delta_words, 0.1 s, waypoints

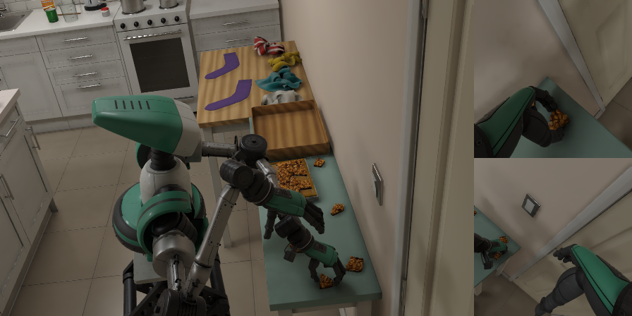R 29 808 919, 3 100 0, 98 -3 17, 96, tips 15 -12 123, 21 106 124, 4 106 125, -13 107 122, -28 104 102. L 126 1210 1131, 1 100 -1, -97 1 24, 41, tips 15 -19 124, 24 -75 125, 6 -75 125, -10 -40 66, -22 -39 60. Base. Camera 1229, -7 54 84, 99 12 0

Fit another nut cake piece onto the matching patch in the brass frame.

R right 0 L left 1 down 3 tipaway 0 close 8t500496500i500505500m500505500r500500499l500500500 B500500500
